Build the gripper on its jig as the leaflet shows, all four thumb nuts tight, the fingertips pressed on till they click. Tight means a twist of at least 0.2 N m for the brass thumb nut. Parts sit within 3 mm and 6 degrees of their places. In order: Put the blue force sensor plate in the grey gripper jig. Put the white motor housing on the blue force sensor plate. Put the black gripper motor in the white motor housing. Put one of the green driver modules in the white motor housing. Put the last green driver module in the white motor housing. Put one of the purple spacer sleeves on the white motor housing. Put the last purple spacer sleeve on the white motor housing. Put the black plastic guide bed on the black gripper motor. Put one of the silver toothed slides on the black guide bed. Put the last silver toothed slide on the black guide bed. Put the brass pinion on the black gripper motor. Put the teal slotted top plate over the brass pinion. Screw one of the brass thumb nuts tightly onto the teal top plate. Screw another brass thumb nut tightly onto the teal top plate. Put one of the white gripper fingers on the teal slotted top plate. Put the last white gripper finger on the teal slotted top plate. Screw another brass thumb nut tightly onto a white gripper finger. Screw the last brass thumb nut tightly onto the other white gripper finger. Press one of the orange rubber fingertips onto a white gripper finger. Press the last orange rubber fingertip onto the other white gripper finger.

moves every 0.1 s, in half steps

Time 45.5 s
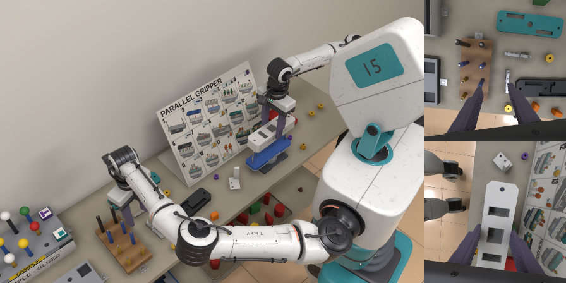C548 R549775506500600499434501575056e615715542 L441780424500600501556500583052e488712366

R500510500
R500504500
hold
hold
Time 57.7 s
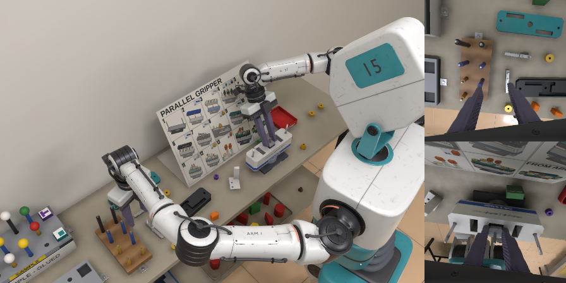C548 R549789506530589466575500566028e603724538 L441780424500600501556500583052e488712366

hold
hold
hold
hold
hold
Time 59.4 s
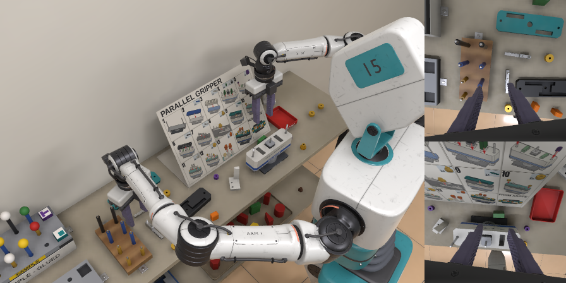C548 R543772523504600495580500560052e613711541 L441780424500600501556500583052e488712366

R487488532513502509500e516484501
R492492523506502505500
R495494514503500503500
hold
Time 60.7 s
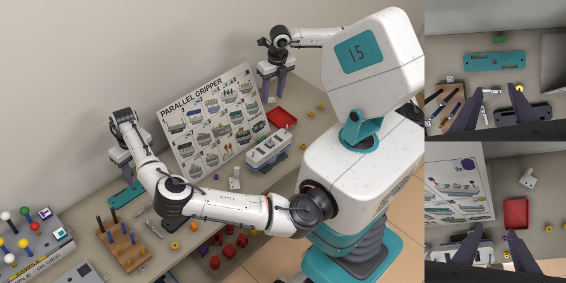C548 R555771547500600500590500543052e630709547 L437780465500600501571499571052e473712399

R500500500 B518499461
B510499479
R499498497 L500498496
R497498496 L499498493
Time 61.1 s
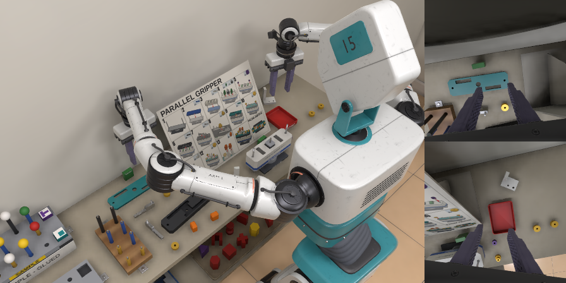C548 R561771555500600499593500536052e636709548 L437780482500600500576500565052e468712413

R497498496500498500500
hold
hold
hold
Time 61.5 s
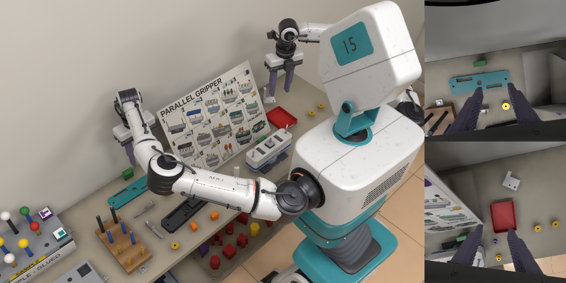C548 R561771554500600499593500537052e636709548 L437780481500600501576500565052e468712412

R500500500
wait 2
L498502499
L490506502502500501500
L478514502504498505500
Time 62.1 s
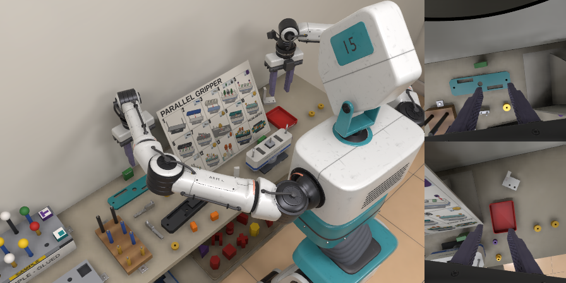C548 R561771554500600499593500537052e636709548 L436781481499600502576499565052e468713412

L465524506511498510500
L455530508517496516500
L451530511518496516500
L454530514518496516500
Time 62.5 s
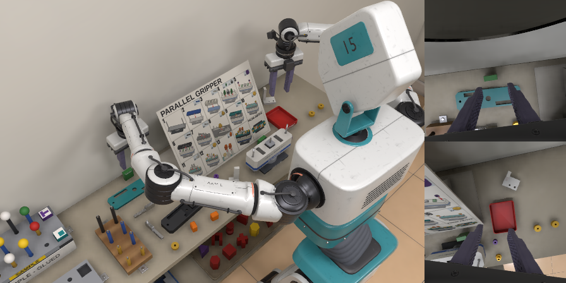C548 R561771554500600499593500537052e636709548 L426788483489599513574500567052e467716408

L465532515514498512500
L477532510510498507500
L488526505
L496518503
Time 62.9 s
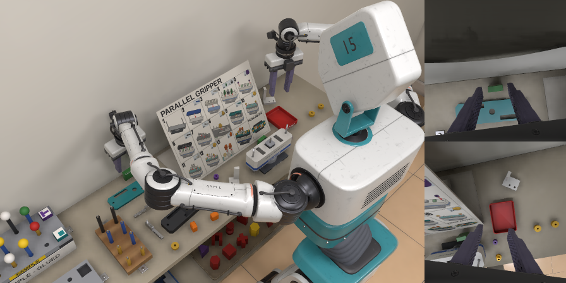C548 R561771554500600499593500537052e636709548 L422794485484597518573499568052e466720406

hold
L502502501
hold
hold
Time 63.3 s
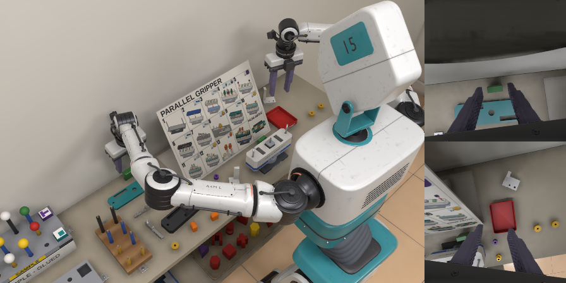C548 R561771554500600499593500537052e636709548 L422794485484597518573499568052e466720406

L498512499
L499522497
L501530498
L500530500e501502503
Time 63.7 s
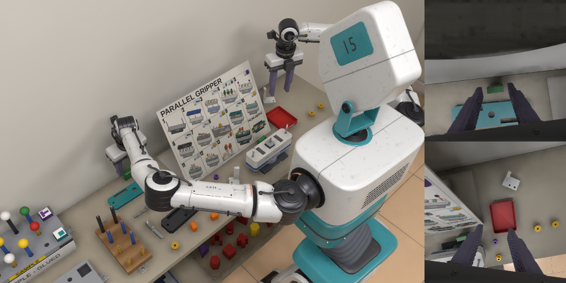C548 R561771554500600500593500537052e636709548 L422799485484597518573499568052e466722406

L500524500e500504504
L500512500e500504500
L500506500
hold
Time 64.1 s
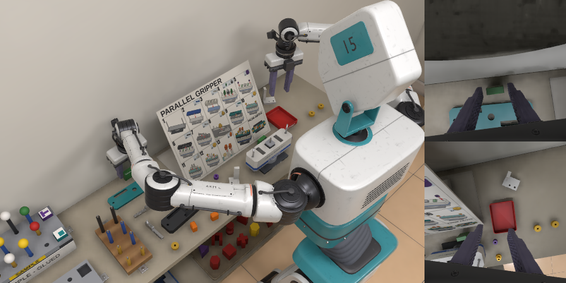C548 R561770554500600500593500537052e636709548 L422802485484597518573500568052e466722407

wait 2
L500500500500500500460
L500500500500500500460
L500500500500500500460
hold
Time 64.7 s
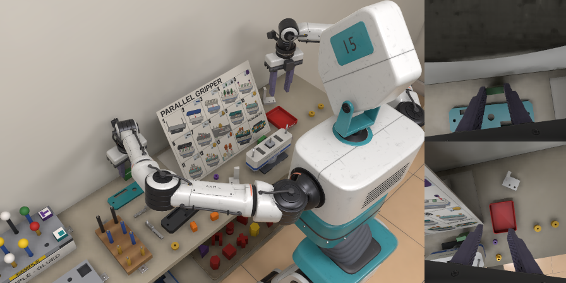C548 R561771554500600499593500537052e636709548 L422802485484597518573500568035e466722407

L500500500500500500463
hold
L500498500
L500488500
L504474497500502500500
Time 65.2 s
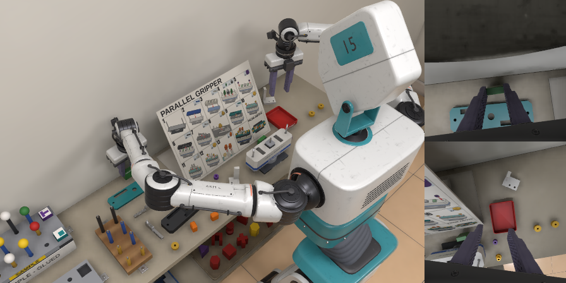C548 R561771554500600499593500537052e636709548 L422800485484597518573499568035e466722407

L519456490498508499500
L540444480497514501500
L568440470494528499500
L594442463490540497500
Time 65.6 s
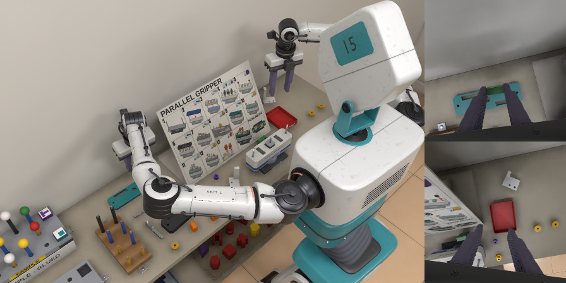C548 R561771554500600499593500537052e636709548 L433788480486597518583502555035e466718399

L611444461488548496500e507476447
L619448463488552496500
L624452475489552494500
L625456491492550494500
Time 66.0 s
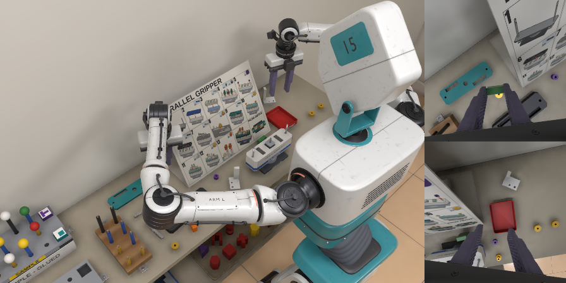C548 R561771554500600499593500537052e636709548 L459777474494599515598503521035e468714389

L628464511495548493500
L630472528497548494500e501474541
L630476541499546493500e502470553
L629478547502546492500e503474563
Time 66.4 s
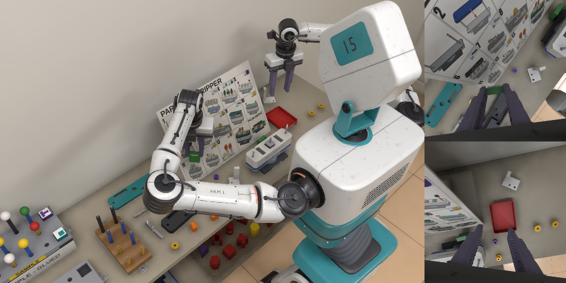C548 R561771554500600499593500537052e636709548 L486771481502599514599500486035e468709396

L627478546504546493500e507476569
L627480546505544494500e511476574
L626480548505544494500e515478578
L624482547505544494500e519482580
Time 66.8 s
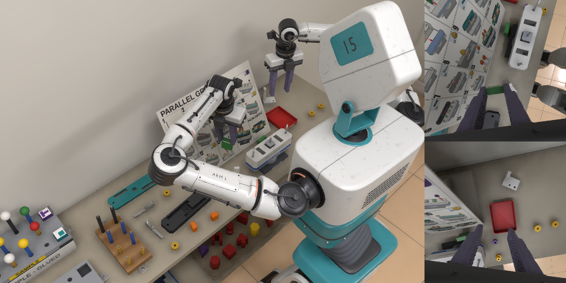C548 R561771554500600500593500537052e635709548 L513766491511598515589497454035e470704412

L617486543507542495500e523486577
L606494540509538496500e523492568
L591510530509534496500e521502559
L571524519506530497500e516510547
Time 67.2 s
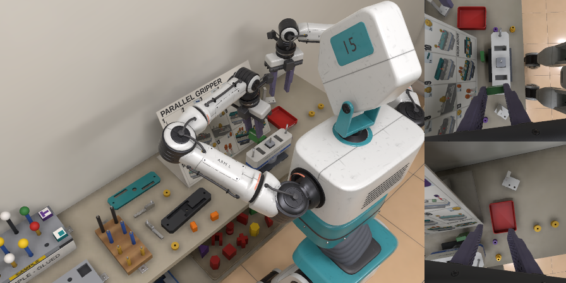C548 R561771554500600500593500537052e636709548 L535767498517597516572499431035e475702428

L548534512505522498500
L529538506503514499500
L513532500
L503520499
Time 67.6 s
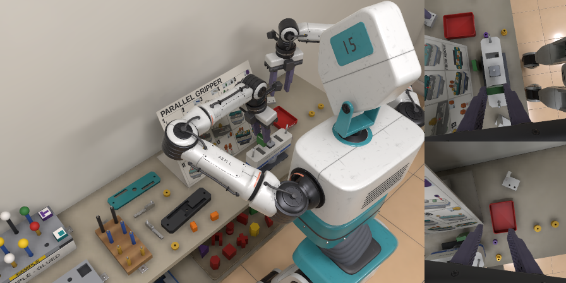C548 R561771554500600499593500537052e636709548 L541774499519597516566499425035e477705434

L500508500
hold
hold
L498516499
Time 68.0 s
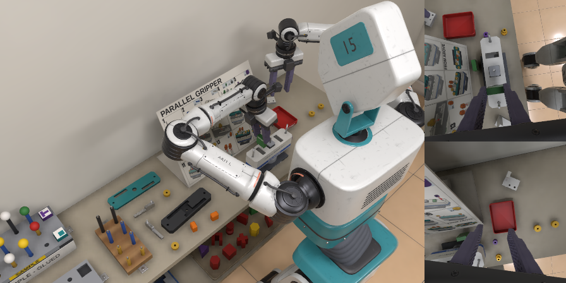C548 R561771554500600499593500537052e636709548 L541775500519597516566500425035e477705434

L499530497
L501534498
L501530498
L501524498
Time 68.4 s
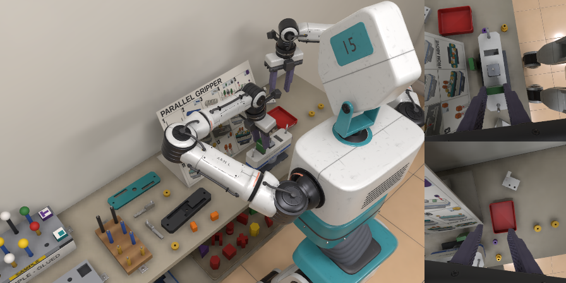C548 R561771554500600499593500537052e636709548 L541782499519597516566499425035e476709435

L500518500
L500510500
hold
hold
hold
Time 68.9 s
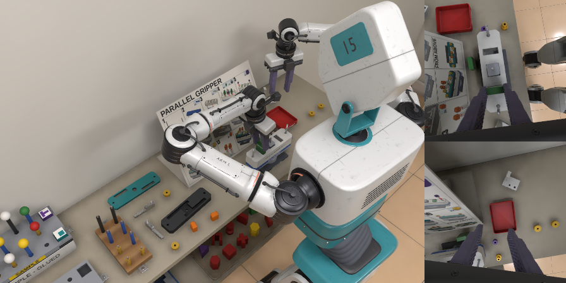C548 R561771554500600499593500537052e636709548 L541784499519597516566499425035e476710435

L500508500
L500518500e499504502
L500526500e499504502
L500526500
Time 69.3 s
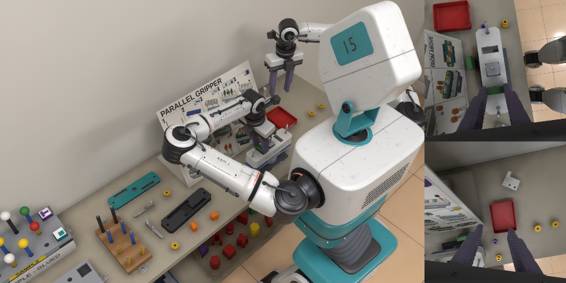C548 R561771554500600500593500537052e636709548 L541788499519597516566499425035e476711435

L499520502
L499512502
L499506502
hold
hold
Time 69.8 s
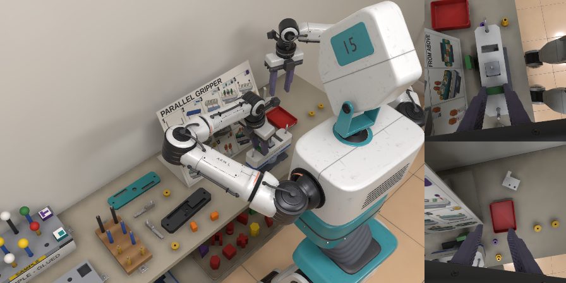C548 R561770554500600500593500537052e636709548 L541790499519597516566499425035e476712436

L500506500502498501512
hold
L499506502500500500500
hold
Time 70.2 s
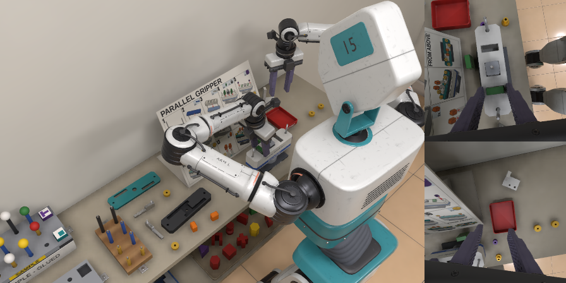C548 R561771554500600500593500537052e636709548 L541790499519597517566500425046e476712436

L499504502
hold
R496504495 L500498500
R490510484500498500500 L500486500
R482520466500492500500 L498468499498498499500
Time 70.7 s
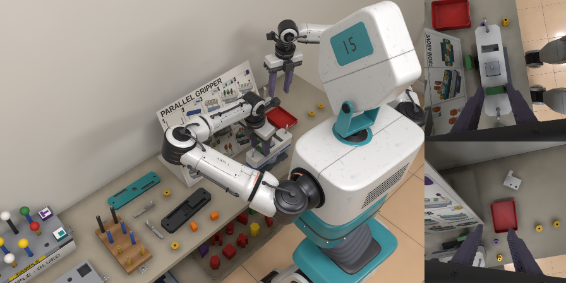C548 R560772552500600499593500538052e635709548 L541789499519597517566500425047e476712436

R471532444500484500500 L493450496498492499500
R459546427500476500500 L477444488494476499500
R454554415500468500500 L453444478487456500500
R456554416500466500500 L429462472480436499500e490468454
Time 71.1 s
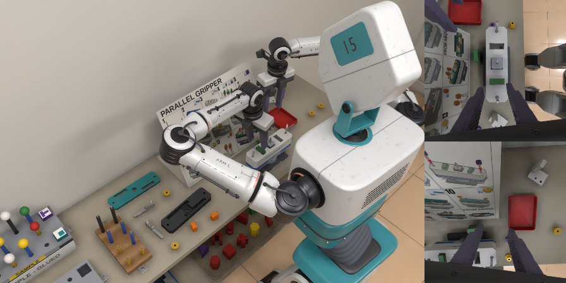C548 R552781537500600500585500553052e626713548 L535777496516598515579496439047e475706430

R462550426499468502500 L409486470478422500500
R470546441499474502500 L401516473478418502500
R480544460499482502500 L404542477481420506500
R489536478500490500500 L415558478485426508500e491510479
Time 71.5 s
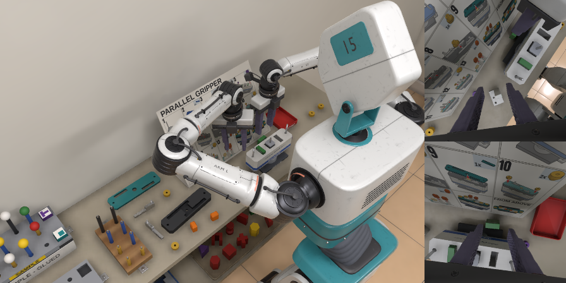C548 R545791524500600500573500569052e617717546 L515780490509599508600491495047e472705421

R496526491500496500500 L430564479488436510500e492510485
R499514497 L446564478491448509500e495514493
L461560480492458507500
L474554482495470504500
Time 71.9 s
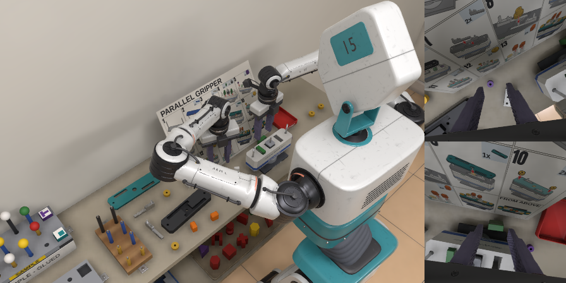C548 R545795523500600500571500570052e616719546 L503793486502600502593498536047e470708419

R499500502 L486550488498482504500
L494540495499492502500
L498526499
L502512501
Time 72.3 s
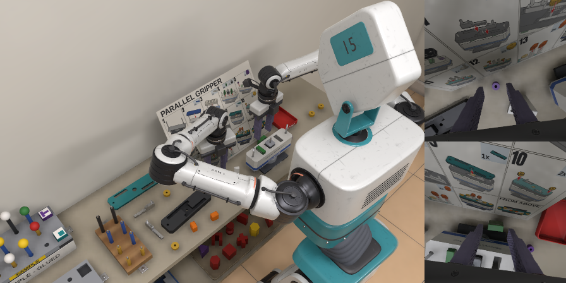C548 R545795523500600500571500570052e616719546 L501802484500600501590499545047e470712419

L502504501
hold
hold
R502510501500494500500
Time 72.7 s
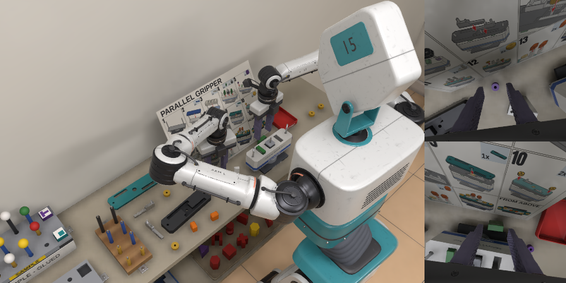C548 R545795523500600500571500570052e616719546 L501803484500600501590499544047e470712419

R502522501500490500500
R502530501500492500500
R502532501500494500500
R500524500
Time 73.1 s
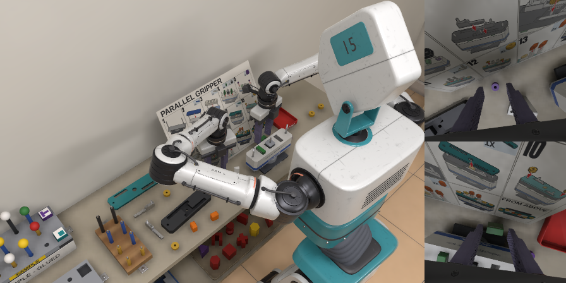C548 R545802523500600500567500574052e616722546 L501803484500600501590499544047e470712419

R500514500
R500506500
hold
hold
R500500500500500500460
